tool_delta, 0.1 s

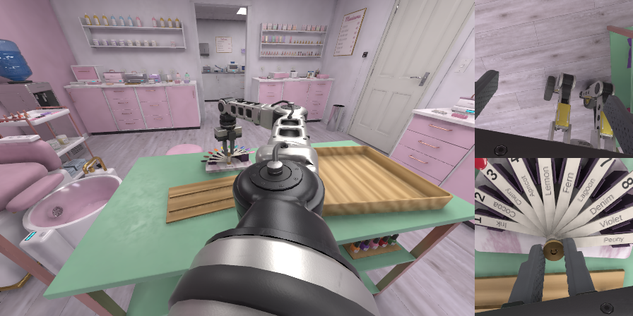R -40 354 640, 0 100 0, 90 0 44, 21. L -452 82 -243, 0 100 0, 25 0 97, 110. Base. Head -76 31. Camera 436, 0 52 86, 100 0 0

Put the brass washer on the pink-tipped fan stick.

R500500507500500500479 B500500500 E501500
